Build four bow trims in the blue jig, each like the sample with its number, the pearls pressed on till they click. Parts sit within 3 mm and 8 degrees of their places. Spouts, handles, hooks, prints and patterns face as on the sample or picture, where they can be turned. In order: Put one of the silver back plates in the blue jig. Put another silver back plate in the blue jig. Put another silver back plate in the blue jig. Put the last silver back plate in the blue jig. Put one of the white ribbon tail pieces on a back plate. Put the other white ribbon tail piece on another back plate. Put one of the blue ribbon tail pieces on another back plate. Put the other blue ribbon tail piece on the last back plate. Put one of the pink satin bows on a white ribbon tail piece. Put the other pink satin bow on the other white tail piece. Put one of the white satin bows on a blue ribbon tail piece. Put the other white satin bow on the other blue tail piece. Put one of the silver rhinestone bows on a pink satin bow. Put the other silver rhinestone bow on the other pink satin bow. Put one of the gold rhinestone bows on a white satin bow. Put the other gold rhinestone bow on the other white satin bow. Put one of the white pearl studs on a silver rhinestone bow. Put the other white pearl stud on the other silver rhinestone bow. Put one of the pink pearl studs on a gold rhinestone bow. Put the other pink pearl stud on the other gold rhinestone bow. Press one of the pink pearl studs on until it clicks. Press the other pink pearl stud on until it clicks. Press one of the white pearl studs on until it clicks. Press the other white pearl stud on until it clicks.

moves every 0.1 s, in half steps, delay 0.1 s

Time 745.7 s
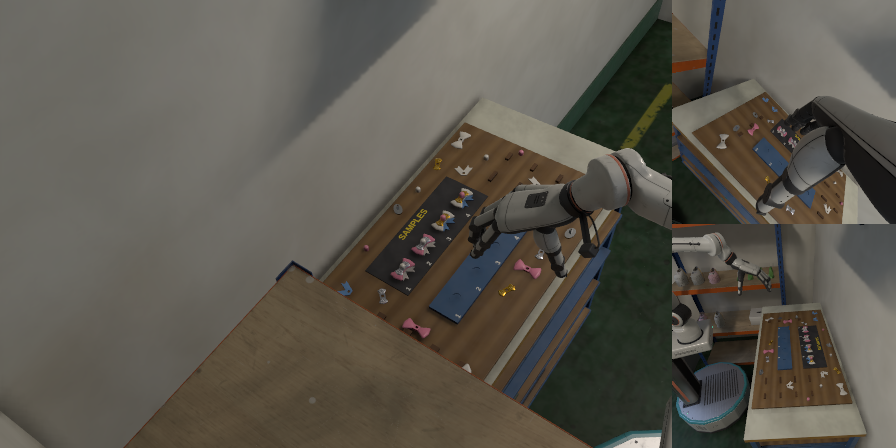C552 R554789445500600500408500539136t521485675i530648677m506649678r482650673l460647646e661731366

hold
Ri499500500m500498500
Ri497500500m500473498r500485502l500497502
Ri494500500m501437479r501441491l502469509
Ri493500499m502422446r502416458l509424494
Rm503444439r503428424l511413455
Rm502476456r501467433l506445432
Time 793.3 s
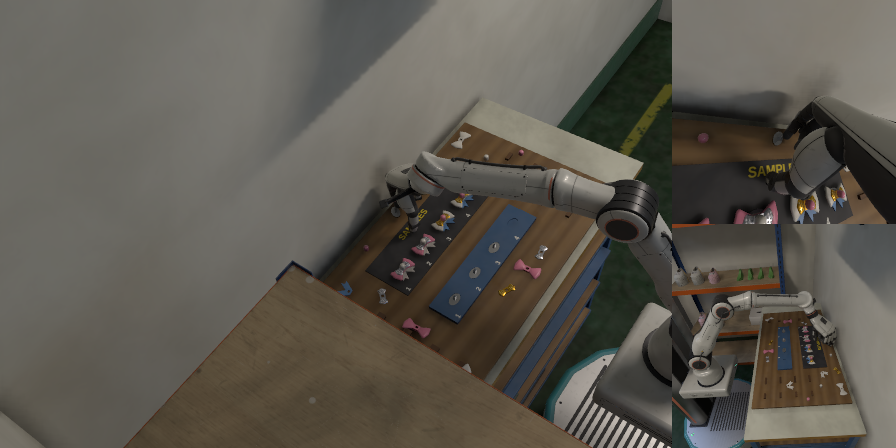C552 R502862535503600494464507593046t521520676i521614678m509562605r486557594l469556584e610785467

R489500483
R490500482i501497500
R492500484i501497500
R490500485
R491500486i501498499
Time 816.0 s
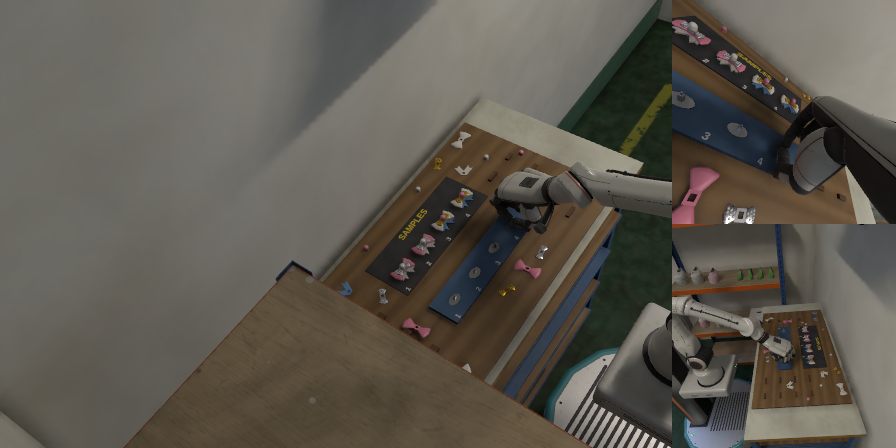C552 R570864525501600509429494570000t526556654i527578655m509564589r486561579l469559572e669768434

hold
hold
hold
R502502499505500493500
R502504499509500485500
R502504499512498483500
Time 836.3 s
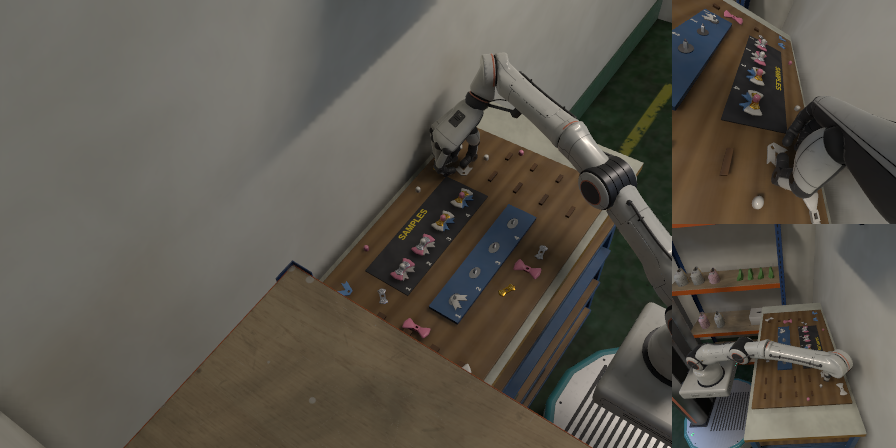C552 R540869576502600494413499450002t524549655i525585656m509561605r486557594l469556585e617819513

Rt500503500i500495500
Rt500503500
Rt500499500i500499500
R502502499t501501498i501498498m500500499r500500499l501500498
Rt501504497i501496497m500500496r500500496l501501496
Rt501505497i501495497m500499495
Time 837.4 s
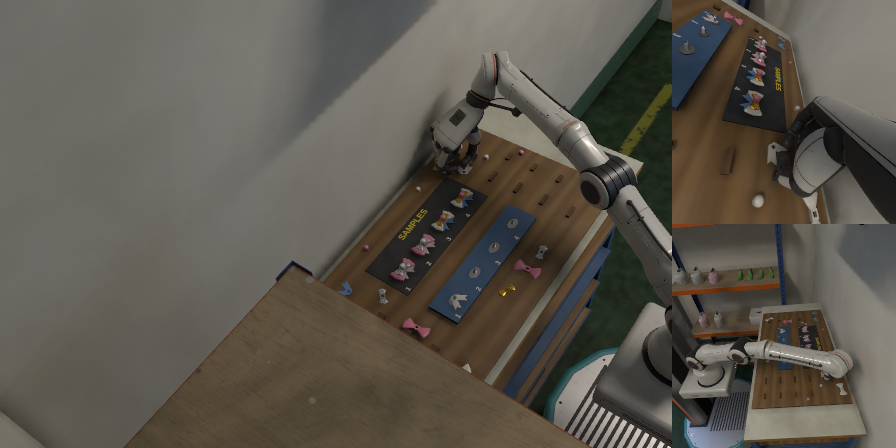C552 R540868576502600494413499450000t524551654i526582656m509561597r486557587l470557578e617819514

R501462489500510500500m500500496r500501496l500501497
R503460482502518499500m500500496r499501496l500501497
R503460472503524500500
R503472466503528500500m500502498r499502498l500501498
R505480459503530500500
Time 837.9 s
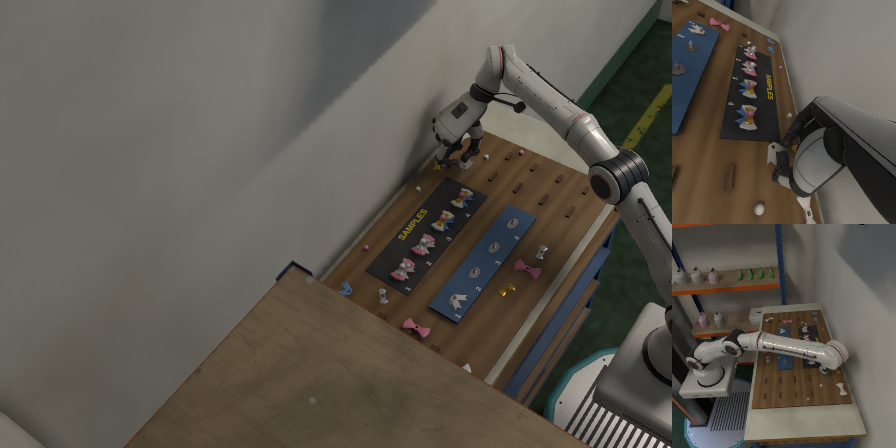C552 R540858573502600494408500461000t524551654i526582656m509561591r486558581l469559574e621805507

R506484454503534500500
R505488449503536500500m500501499r500502499
R505494447503534500500
R506496448503534500500
R506496448503536500500
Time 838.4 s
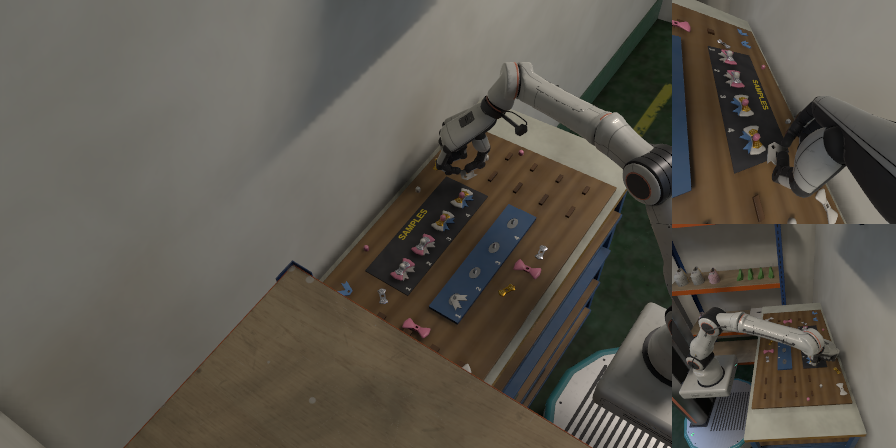C552 R541856561501600495400501492000t524551654i526582656m509564590r486561580l469560573e630783487

R506496448504536502500
R506498448504534502500
R505498449503534500500
R505498449502534499500
R506496448500534500500
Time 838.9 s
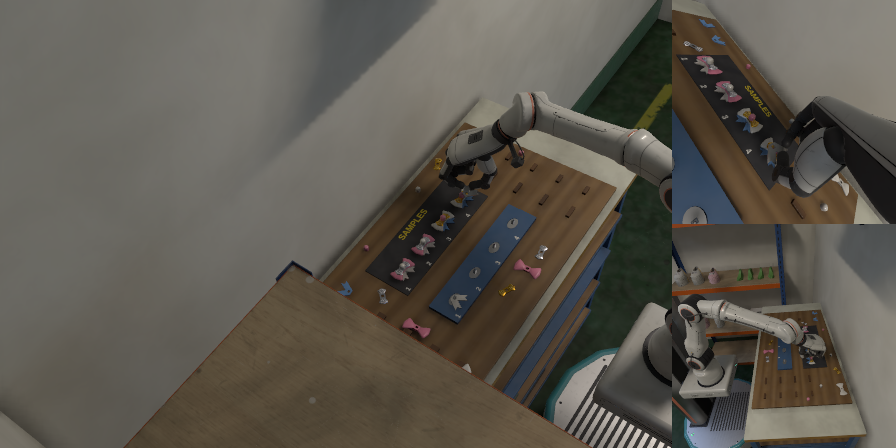C552 R543856547499600497403500526000t524551654i526582656m509564589r486561580l469560573e640772467

R506496448500534500500
R505498447502534499500
R504498448503534500500
R504496448501536502500
R504496448500536500500
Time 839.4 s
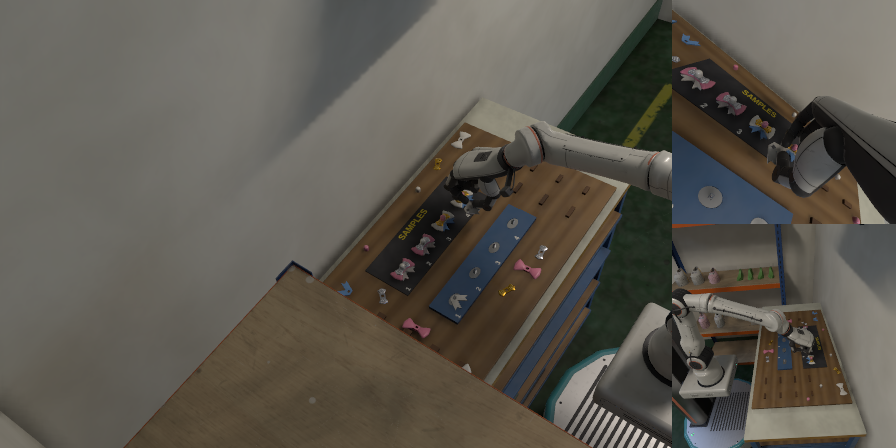C552 R544856533498600498417499556000t524551654i526582656m509564589r486561580l469560573e649768452

R504498448500536500500
R505500449500534500500
R505500449499534498500
R505498449499536498500
R505498449498536501500
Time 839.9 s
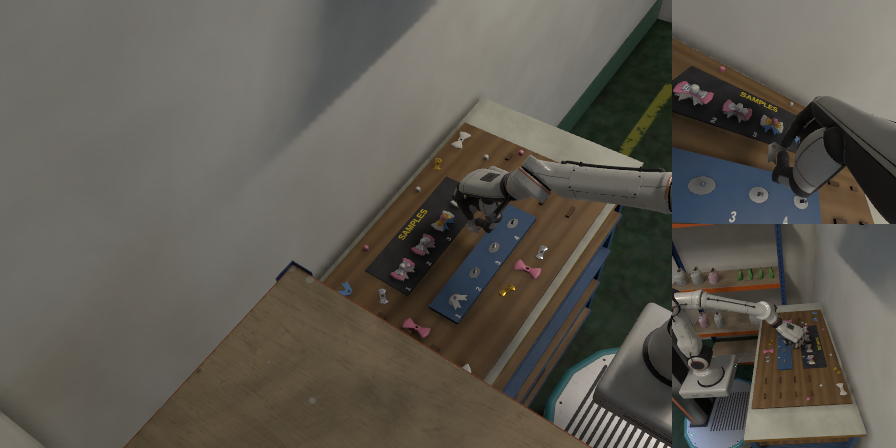C552 R545855519496600499441498580000t525551654i526582656m509564589r486561580l469560573e657767445

R505500449498536501500
R505500449499536498500
R505500449499536498500
R505500449497536500500
R505502449497536500500
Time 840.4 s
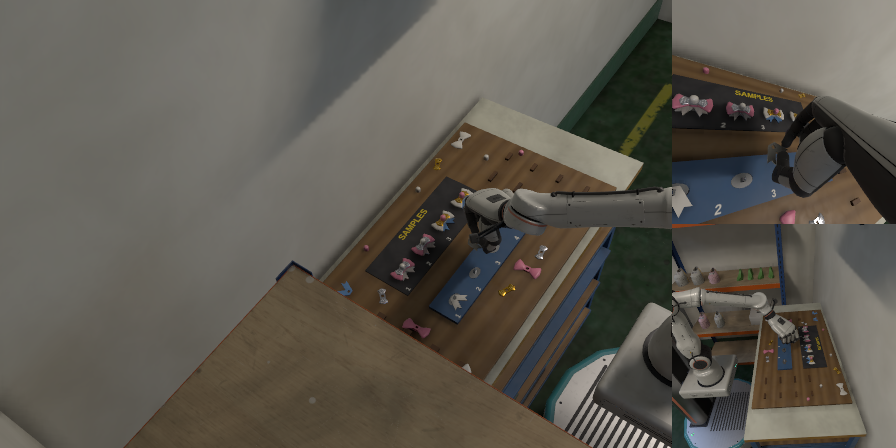C552 R546855506494600501471497596000t524551654i526582656m509564589r486561580l469560573e660767443

R505504449497536500500
R506506448497536500500
R506512451496532498500
R505524465496520498500
R503530479496510498500
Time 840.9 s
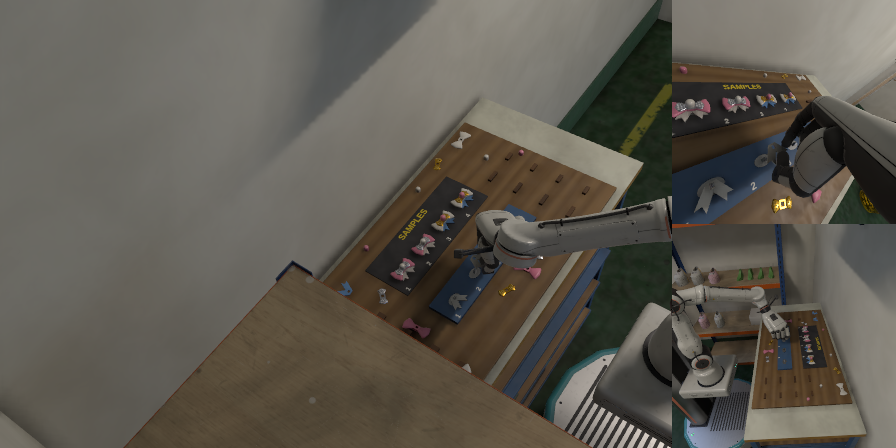C552 R547856492493600503503497600000t524551654i526582656m509564589r486561580l469560573e655767444

hold
hold
R503500500
hold
R501500502
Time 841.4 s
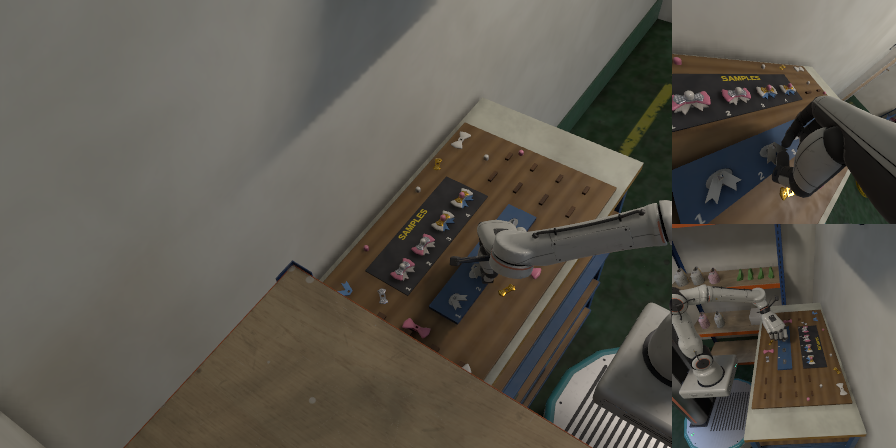C552 R548860489493600502508499600000t525551654i526582656m509564589r486561580l469560573e653767445

R501502504499500498500
R501504504
R501506502
R503508500
R503508500
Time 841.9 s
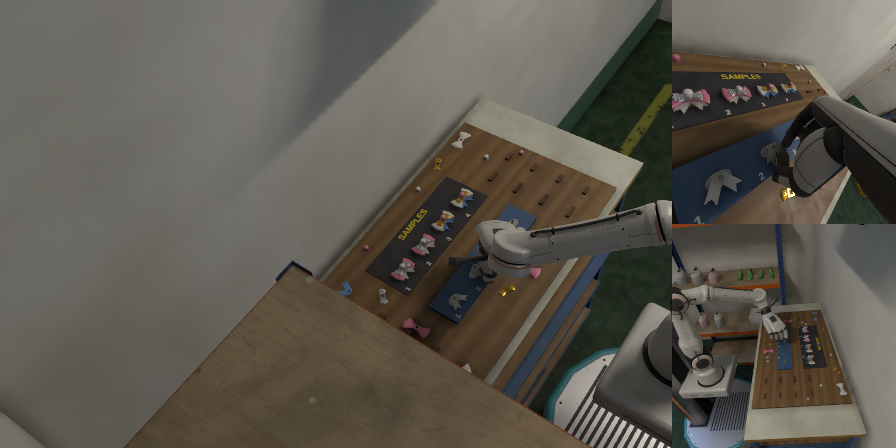C552 R547861490494600501508499600000t524551654i526582656m509564589r486561580l469560573e652768445

R501506502
R500506500
R500508500
R503508500
R503510500
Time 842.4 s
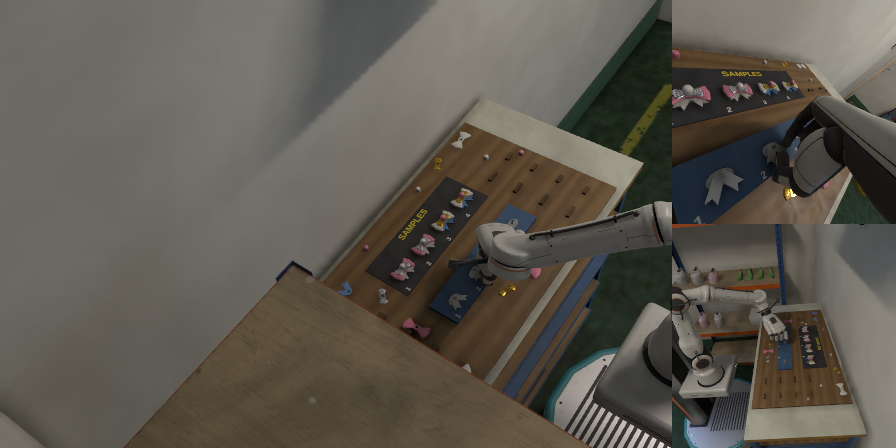C552 R547864490494600501508499600000t525551654i526582656m509564589r486561580l469560573e651768445

R503510500
R501508502
R501504502
hold
hold
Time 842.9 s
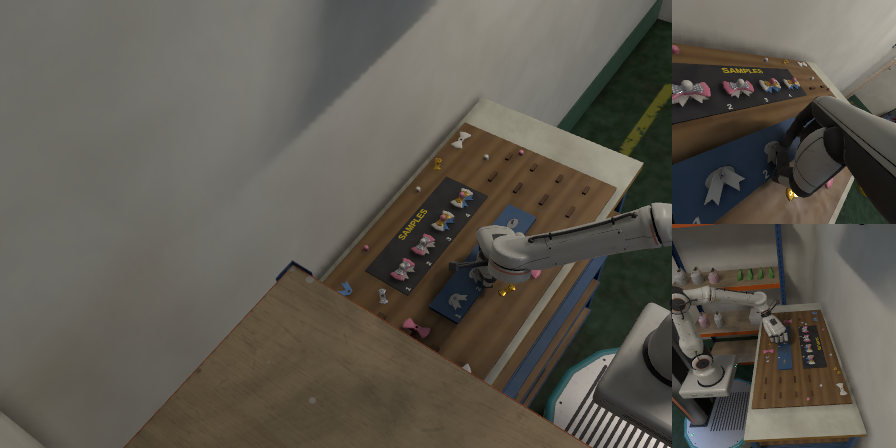C552 R548866490494600501508499600000t525551654i526582656m509564589r486561580l469560573e650768445

hold
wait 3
R501500502
hold
hold
Ri501495498
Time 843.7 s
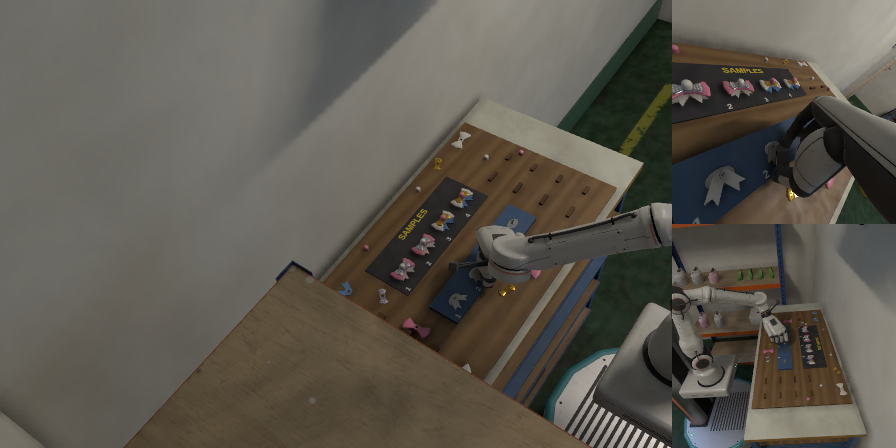C552 R547866490494600501508499600000t525551654i526582656m509564589r486561580l469560573e650768445

Rt500502499i500498499
R503500500t500499500i500501500
hold
R501498502t500498500i500502500
R501496502t500497500i500503500
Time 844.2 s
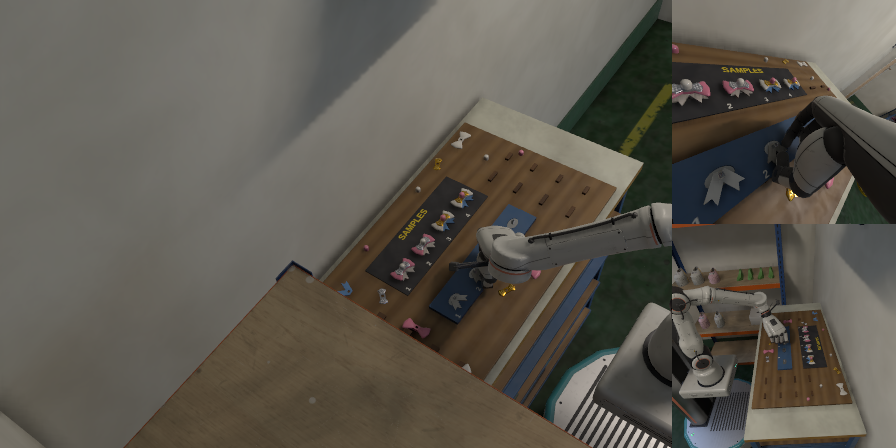C552 R548867490494600501508499600001t524551654i526582656m509564589r486561580l469560573e650768445

R501490502t500496500i499504500m500499504r500499502l500499502
R501482502m500499508r500498506l501497507
R501476502m500499508r500498505l500498505
R499470498500498500500m499500509r500498509l501497505
R486464496500494500500m499499507l501498504
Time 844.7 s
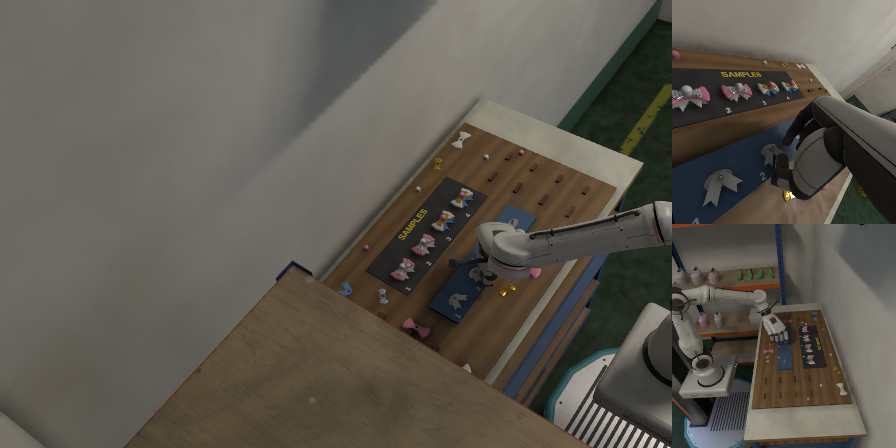C552 R548863490494600501507499600007t524546654i525587656m509562597r486559585l469557578e651768445

R468460493500490500500m500498505r500499507l501498504
R445470486500484500500m500500503r500500503
R424480480500478500500m500501503r500500502l501500502
R408490477500476500500r500500501l501501502
R400498476498474501500
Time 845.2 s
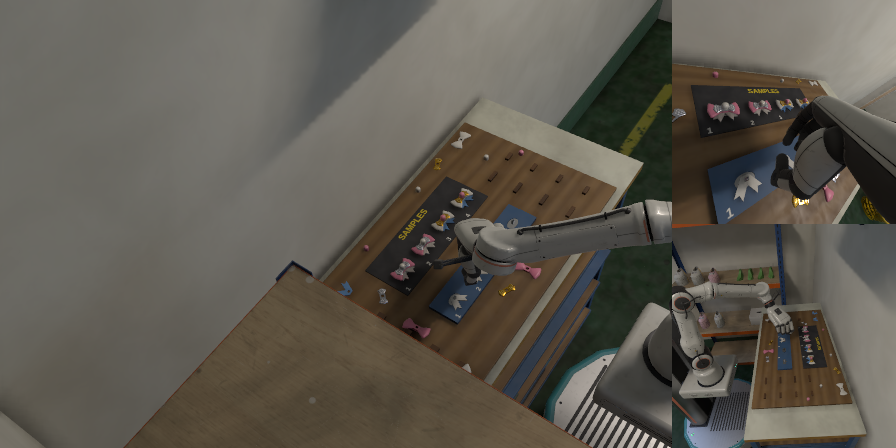C552 R533855486495600501493499600007t524546654i525587656m509562604r486557593l470555583e646768445

R396500474498472501500
R399498474500472503500l500500501
R397498476501472504500
R397500476500472503500
R396500474498470504500
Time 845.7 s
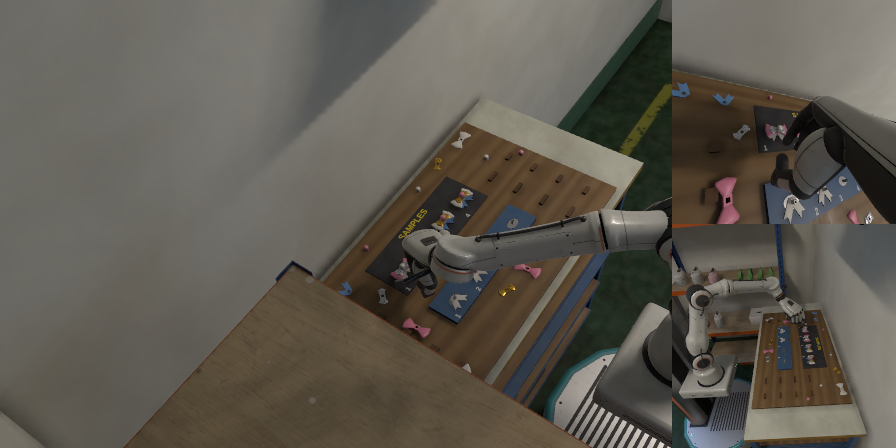C552 R505855479496600500468499595007t524546654i525587656m509562605r486557594l470555585e627773445

R399498474499472506500
R399496474499472506500
R396498474498472504500
R397498476498472504500
R397498476499472506500
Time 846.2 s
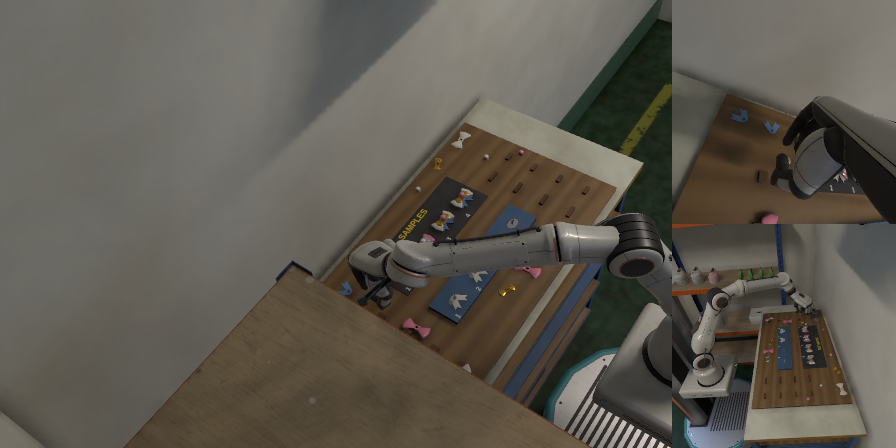C552 R476855472497600498444500583007t524546654i525587656m509562605r486557594l470555585e607784446

R399502474499472506500
R406510477499474506500
R424524483499478506500
R444536489498484504500
R468540495498490504500
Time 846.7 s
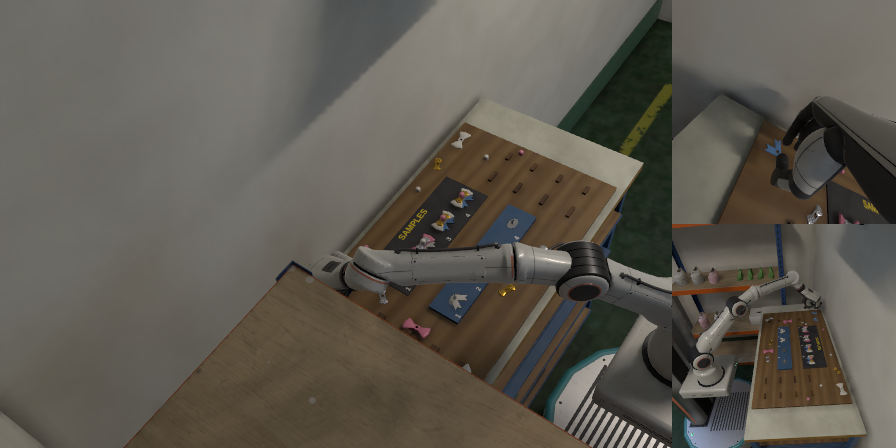C552 R452859465497600497426500567007t524546654i525587656m509562605r486557594l470555585e586804446

R489536499498494504500
R500518500
hold
R501498502
hold
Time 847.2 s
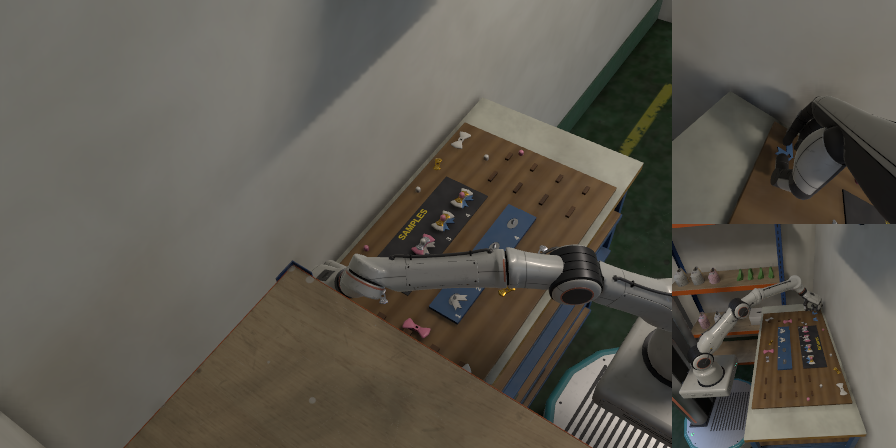C552 R449865464496600496423499564007t524546654i525587656m509562605r486557594l470555585e584807447

Ri500501500
R501504504500502503500t500502499i500498499m500500499r500500499l500500499
R498510507500504503500t500501500i500499500m500500501r500500501l501500500
R499512506t500502500i500498500m500500499r500500499l501500499
R501510502t500503499i500497499m500500497r500500497l501501497
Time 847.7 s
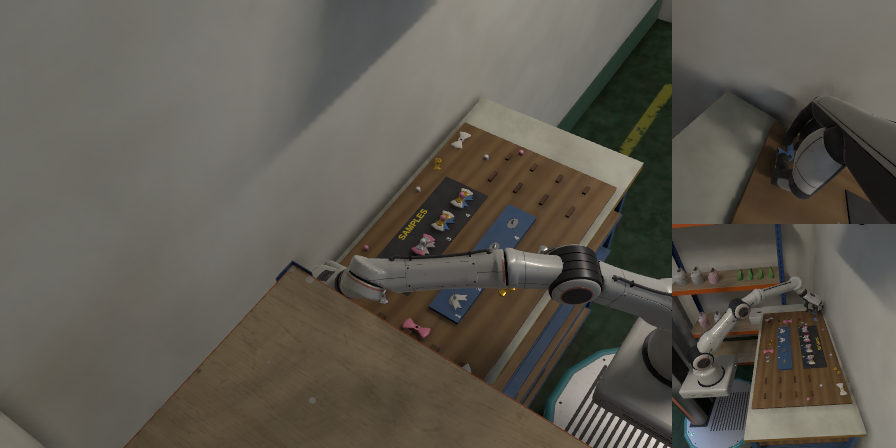C552 R448867465495600496424499565005t524547654i525587656m509562605r486557594l470555584e584808447

R503508500t501505498i501495498m500500495r500500496
R503508500t500499501i500500501m500500502r500500501l500500501
R503504500m500500503
hold
Rt499497501i499503501m500501501
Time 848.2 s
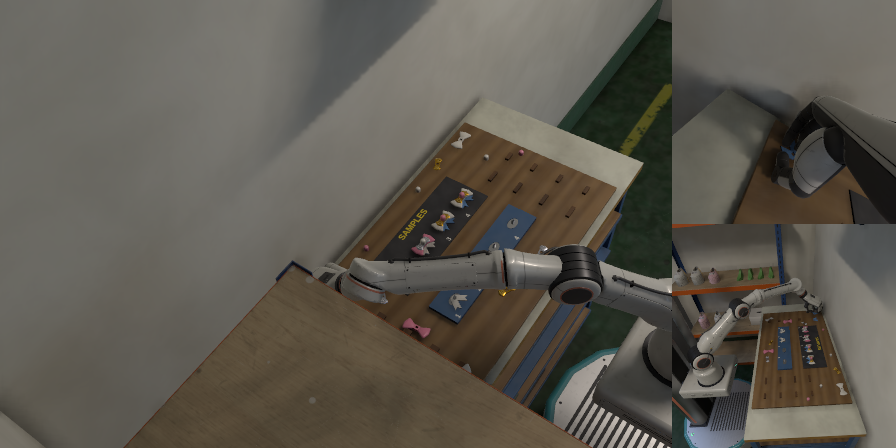C552 R448869466494600496424498565002t525549654i526584656m509561605r486557593l470556584e584808447

Rt499497501i499503501
Rt500501501i500499501
R504502502t500504501i500497501
R505500503i500496501
Rt500504500i501495500
Rt500504500i501495500
Rt500500499i500499499
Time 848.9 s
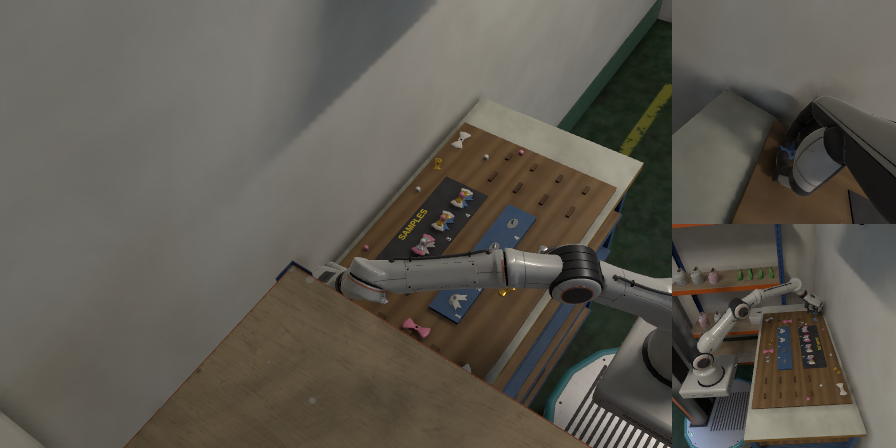C552 R448869466494600496424498565000t525552655i526582657m509562605r486557593l470556584e584807447

Rt500502498i500497498m500500498r500500498l500500498
Rt500505497i500495497m500499495r500500496l501500496
Ri501495498r500500496l501501496
Rm500500495r500500496l501501496
R506500501m500500495r500500496l501501496
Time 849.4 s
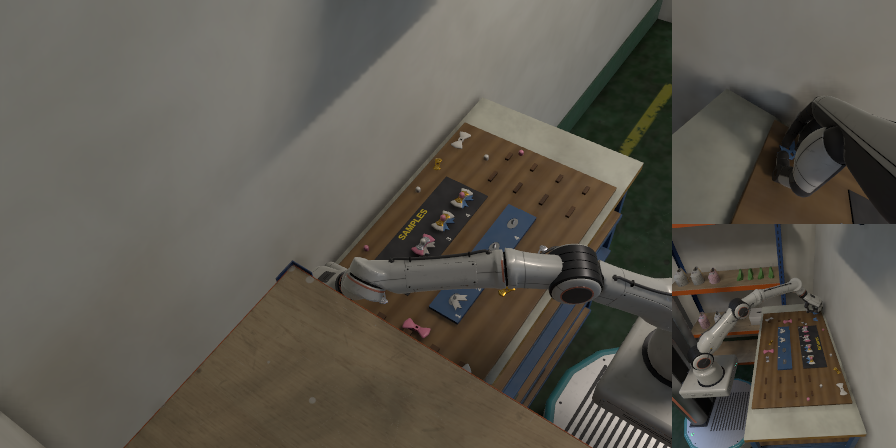C552 R448869466494600496424498565000t525552654i526582656m509561600r486557590l470556580e584807447

R504494499i501494498r500500496
R504486499m500500496r500501496l500501497
R503474500m500500496r499501496l500501497
R504466502500498500500
R514458504500492500500t501506497m500500496r499501496l500501497
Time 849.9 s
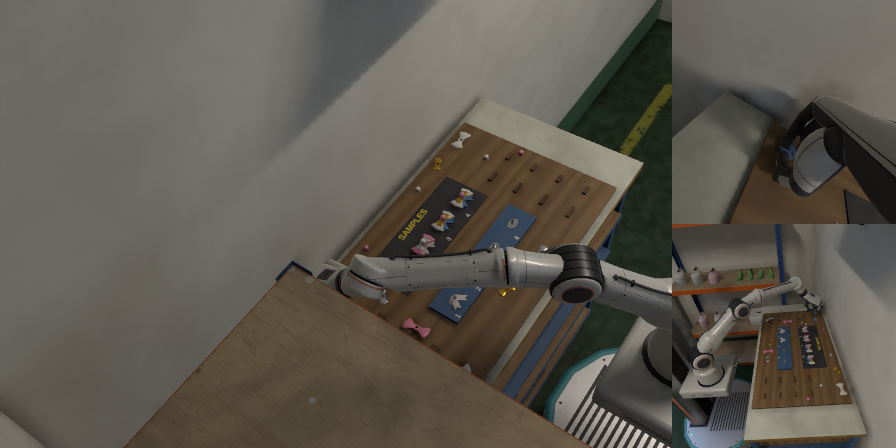C552 R448866466494600496424498565000t524552655i526581657m509562594r486558583l470558575e584807447

R525452508502482499500
R541454515503474500500m500501497r500502498l500501498
R556468521500468500500
R566480523500466500500m500502499r500502499
R570490525500466500500
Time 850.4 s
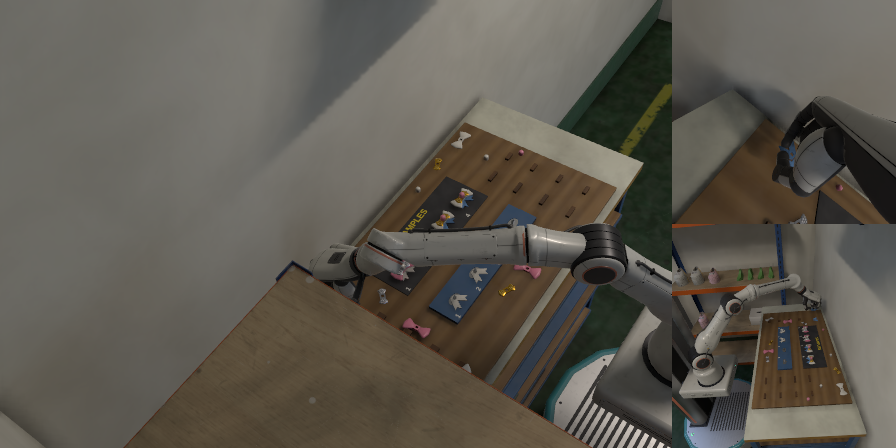C552 R458856470496600497412498547000t524552655i526582657m509563589r486560580l469559572e594795450

R570496525500466500500
R571496527502464499500
R570496525500464497500
R569498524499466498500
R567500525497466497500
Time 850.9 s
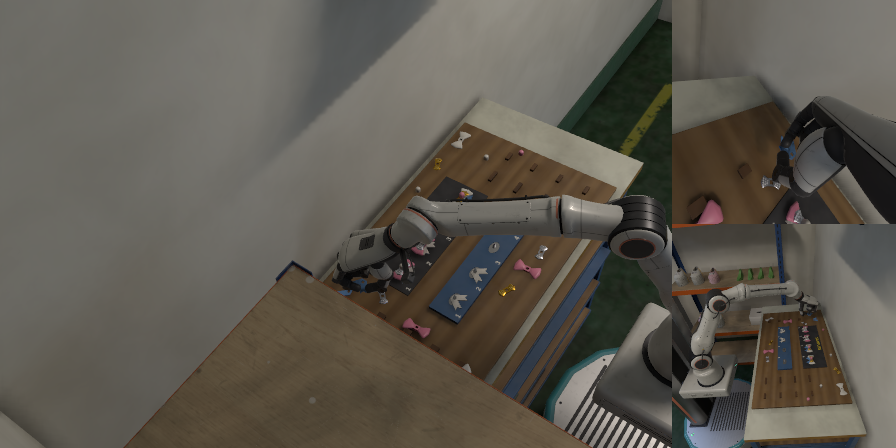C552 R476855476497600498401497515000t524552655i526582657m509564589r486560580l469559572e611782454

R568498527497466497500
R570498525497466497500
R569498524500466497500
R569498524500464497500
R569498524497464497500
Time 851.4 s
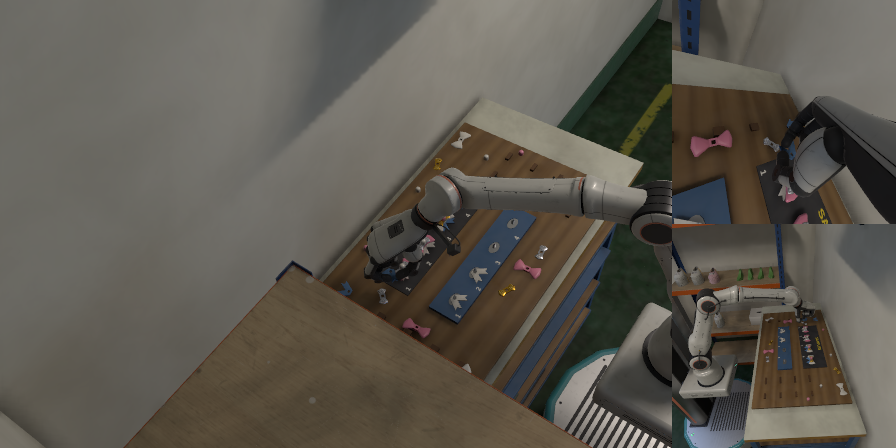C552 R494855483498600498402498483000t524552655i526582657m509564589r486560580l469559572e622776458

R570498525497464497500
R570500525499466496500
R567498525498466494500
R569500524498464494500
R570500525496464495500
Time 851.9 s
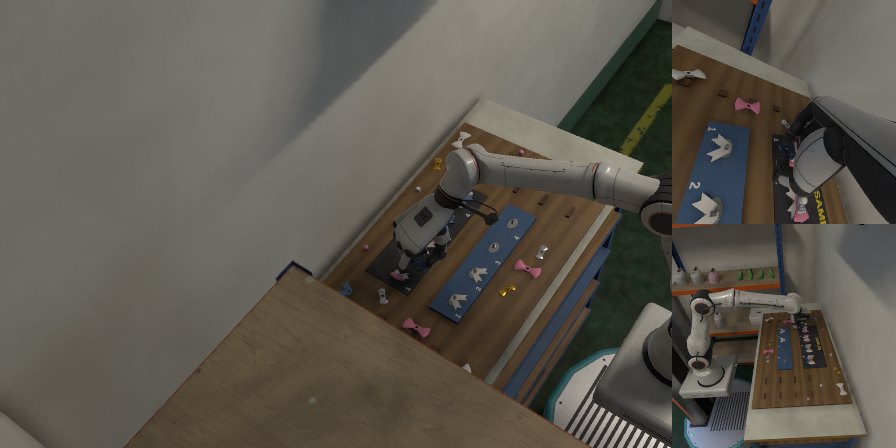C552 R513855489500600498413499452000t524552655i526582657m509564589r486560580l469559572e627775461

R570498525496464495500
R569498524499464496500
R569500524499464496500
R569500524498464494500
R567500525496466493500
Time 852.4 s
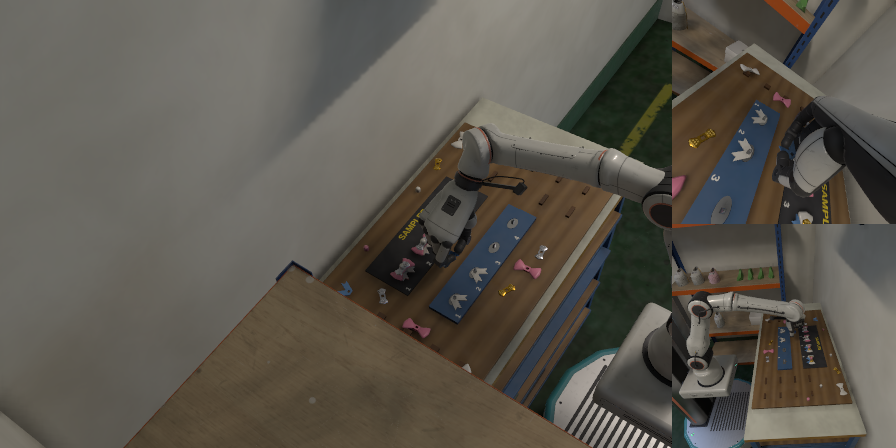C552 R531855496501600498434499425000t524552655i526582657m509564589r486560580l469559572e630774465

R569500524498464494500
R569500524498464494500
R569498524498466494500
R568500527496466493500
R567504525496466493500
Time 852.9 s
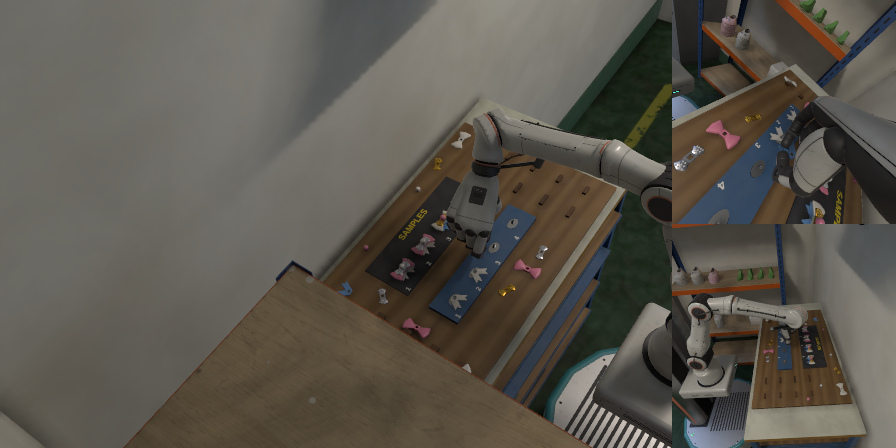C552 R549855502503600498461499408000t524552655i526582657m509564589r486560580l469559572e631775468

R562512522498470494500
R544520516498482494500
R525526508498492494500
R511520504
R506506501500498497500
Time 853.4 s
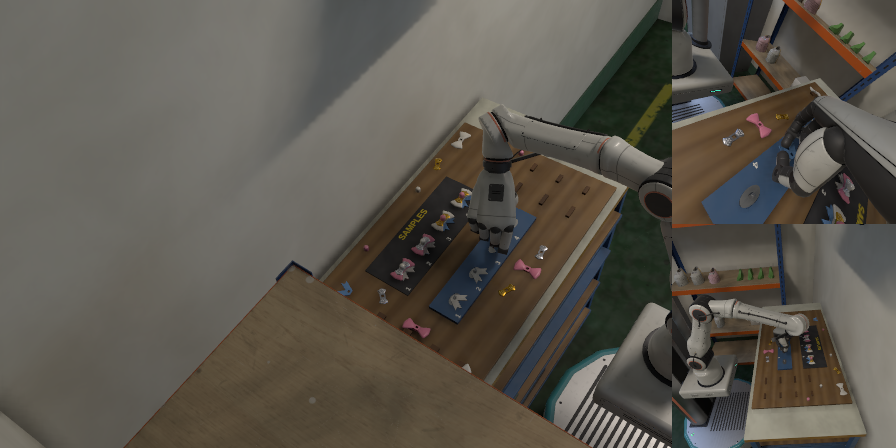C552 R561860507505600497479498402000t524552655i526582657m509564589r486560580l469559572e631776471

hold
R502498499
hold
R498498501498496501500t502506498i501494497r499501499
R494500502498492504500
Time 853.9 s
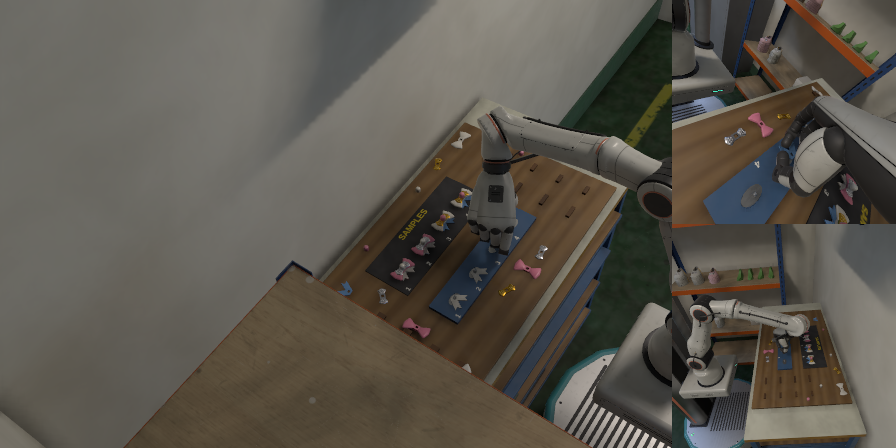C552 R561860507506600497480498402000t524552655i526582657m509564589r486560580l469559572e630776472

R496504501
R500508500500498500500
R503510500
R503508500
R502506499
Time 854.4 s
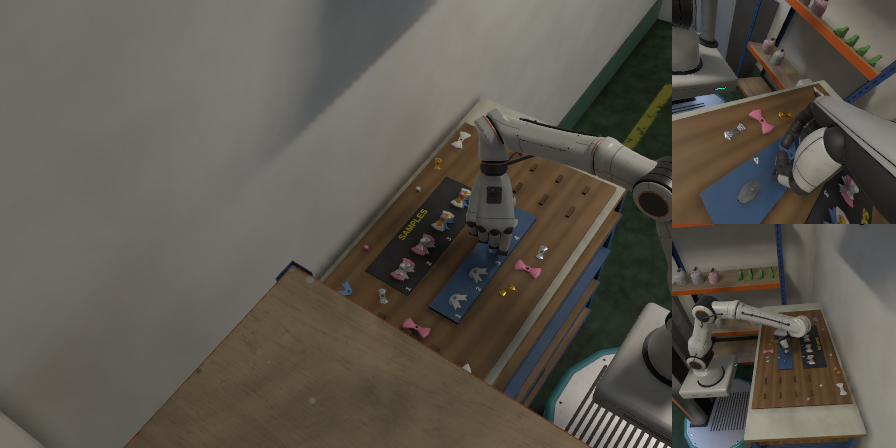C552 R560862507505600496483497401000t526552655i526581657m509564589r485561579l469559572e629777473

R502506499
R502508499
R502508499
R503510500
R503510500
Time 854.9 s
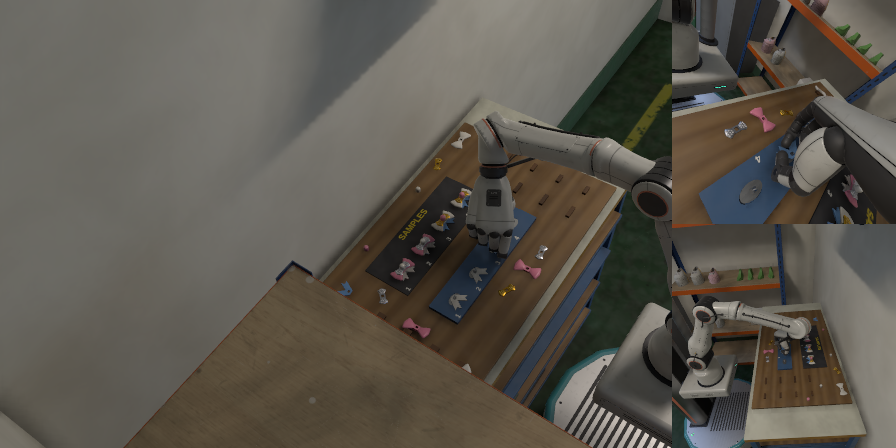C552 R559865507505600496483497401000t526552655i526581657m509564589r485561579l469559572e628778473

hold
hold
hold
R502498499500492500500
R500498500500486500500
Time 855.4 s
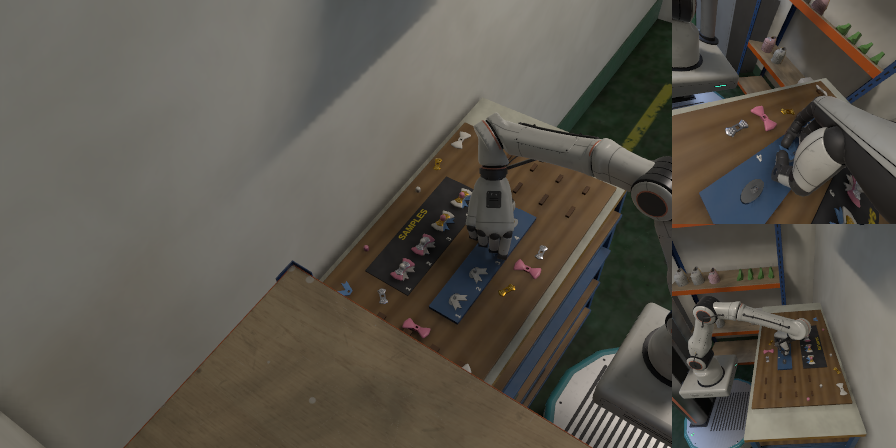C552 R560866507505600496484497401000t526552655i526581657m509564589r485561579l469559572e628778473

R500500500500488500500
R502500499500492500500
hold
hold
R501498502t500504498i501495498
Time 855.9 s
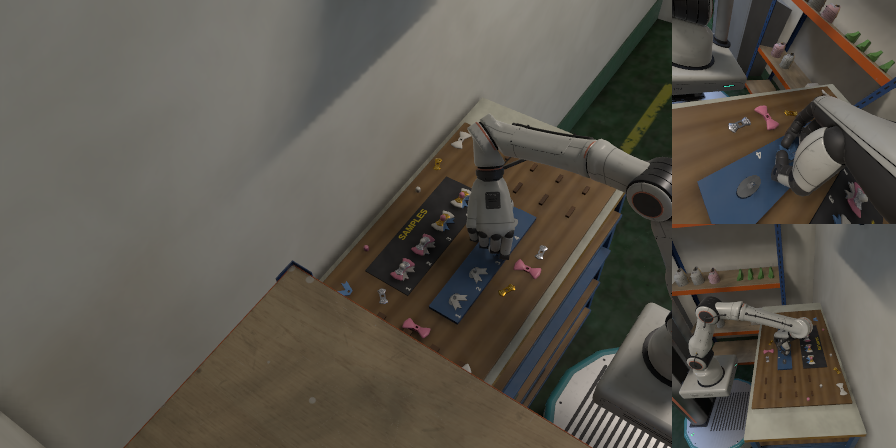C552 R559866507505600497492497400000t526552655i526581657m509564589r485561579l469559572e626779474

Rt500501499i500498499
R501498504t500499500i500501500
Rt500498500
R503498503t500498500i500502500
R503498503502502499500t500497500i499503500
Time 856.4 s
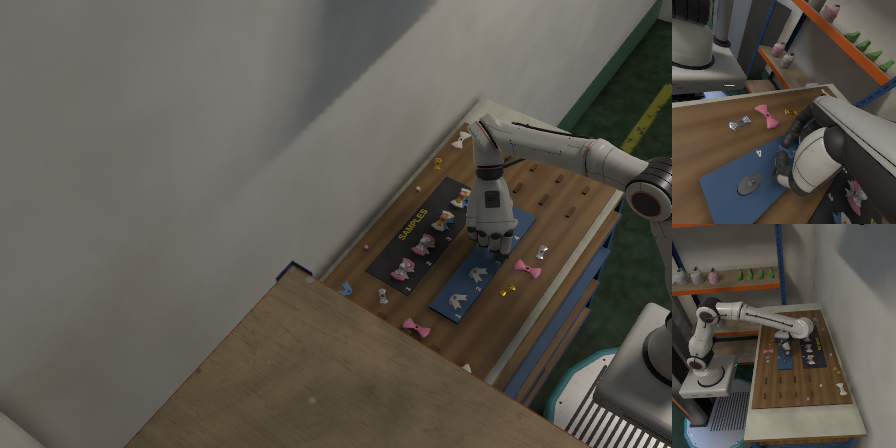C552 R559866508505600497492497400001t526551655i526582657m509564589r485561579l469559572e626779475

Rt500497500i499504500
Rm500499502r500499502l500499502
Rm500499505r500498503l501498503
Rt499499500m500498509r500499505l500499505
Rm500498510r501496506l501497505
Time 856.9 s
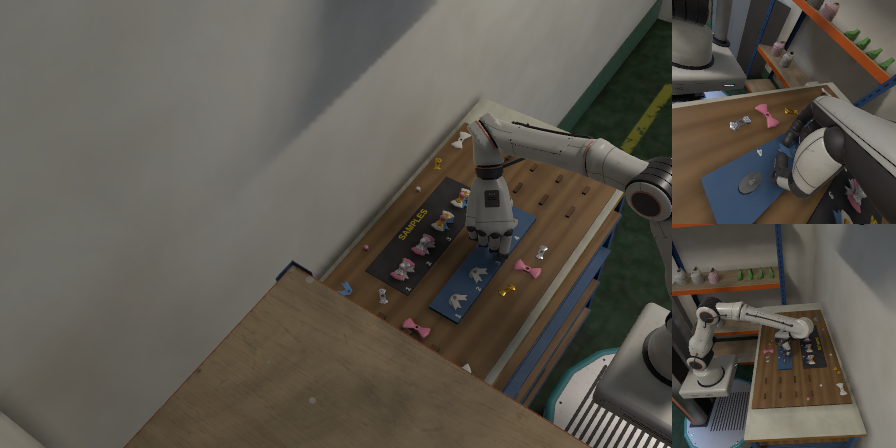C552 R559866509506600497491498400005t526548655i525586657m509563593r485559582l469558574e626779475

R502496499m499500509r501498509l501498507
R502490499m499500507l501500504
R502484499m500500503r500501505l501501504
R502478499t499500500m500500503r499500503l501500503
R499474498501502502500l500500502
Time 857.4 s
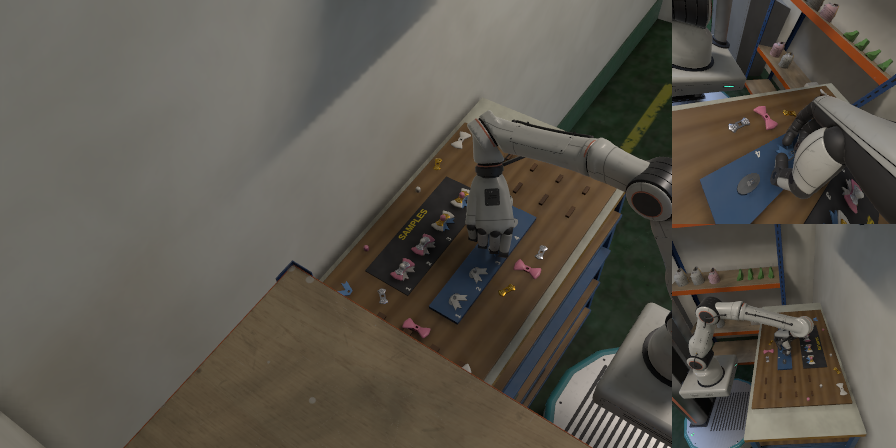C552 R559864508506600497491498400005t525547655i525587657m509561604r486557592l470556582e626779475

R489464499500504503500l500499502
R473460496500508503500
R450470489501516502500
R426480483504524502500
R411488480505530503500
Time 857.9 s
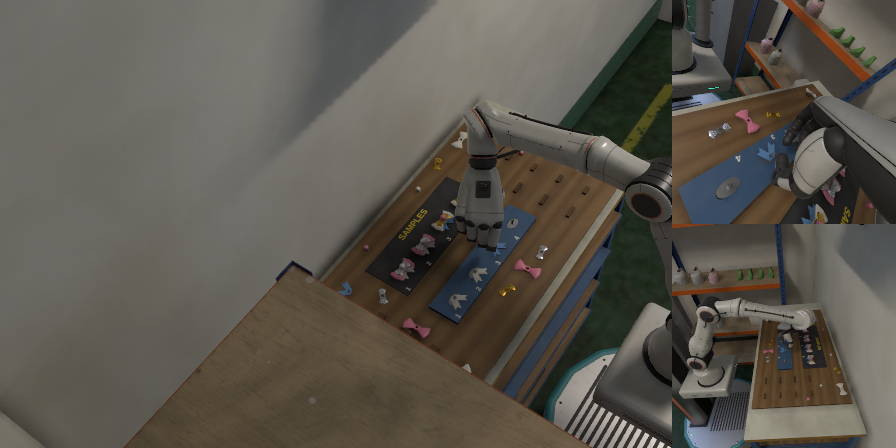C552 R550855507504600498482499402005t524547655i525587657m509561605r486557594l469555585e625779474

R404494478505532506500
R400498479505532509500
R400498479505532509500
R398498477505534509500
R398498477503534510500
